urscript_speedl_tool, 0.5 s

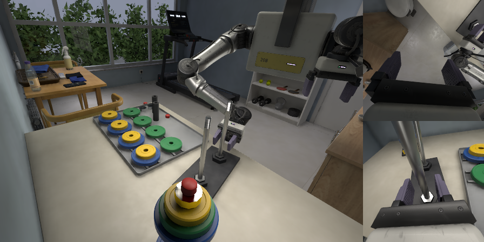R 175 389 563, -57 22 -79, -81 0 58, 48. L 452 172 535, 0 100 0, -94 0 33, 94. Base. Camera 479, 3 48 88, 100 -6 0

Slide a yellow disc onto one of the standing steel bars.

speedl(in_tool([-0.005, 0.005, -0.089, -0.02, 0.00, 0.00]), a=5) # right
rq_move(124) # right
speedl(in_tool([0.000, 0.000, 0.000, 0.00, 0.00, 0.00]), a=5) # left
rq_move(0) # left
set_base([0.000, 0.000, 0.000])
